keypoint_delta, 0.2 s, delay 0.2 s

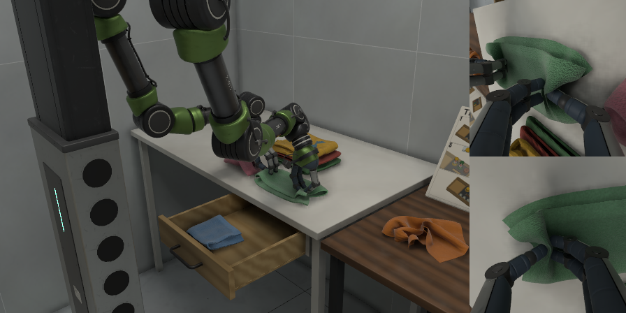R 189 679 1329, 1 100 6, -61 -4 79, 1, tips 0 -8 142, 12 11 145, -12 10 145. L 88 665 1455, 41 79 -46, -48 61 63, 3, tips 0 7 141, 12 -12 146, -12 -12 146. Base. Camera 1479, -2 38 92, 100 5 0

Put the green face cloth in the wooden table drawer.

R508492487481499527487496520t500516492i500485494m500486494 L500492499500501500496507506t500486493i500516493m500516493 B500500500
